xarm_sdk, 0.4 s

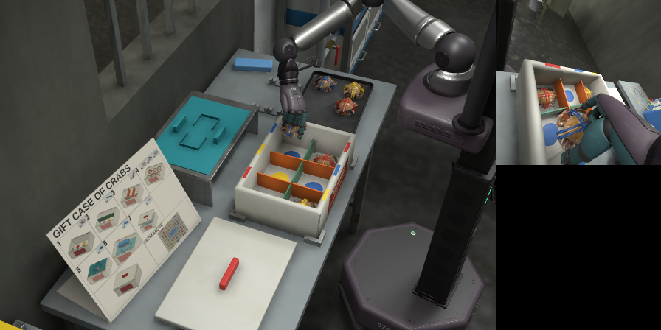R 434 251 153, 7 9 -99, -80 60 0, 57, tips 15 -2 125, 15 95 126, 6 45 63, -10 43 56, -22 42 51. Base. Camera -289 1613 1429, 40 -61 -69, -83 -55 0
arm.set_servo_cartesian([434.3, 251.4, 152.8, -179.9, 6.3, -126.6])
arm.set_gripper_position(507)
arm.move_thumb(15.3, -2.4, 124.8)
arm.move_index(15.2, 95.1, 126.2)
arm.move_middle(6.4, 44.8, 62.8)
arm.move_ring(-10.5, 42.5, 55.9)
arm.move_little(-22.1, 41.6, 50.8)
base.move(0.0, 0.0, 0.0)

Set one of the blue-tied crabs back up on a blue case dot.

arm.set_servo_cartesian([434.3, 251.1, 124.5, -179.8, 5.0, -125.5])
arm.set_gripper_position(371)
arm.move_thumb(15.6, 5.3, 125.8)
arm.move_index(15.2, 87.9, 127.2)
arm.move_middle(6.4, 44.3, 63.4)
arm.move_ring(-10.7, 42.7, 55.8)
arm.move_little(-21.7, 41.6, 50.6)
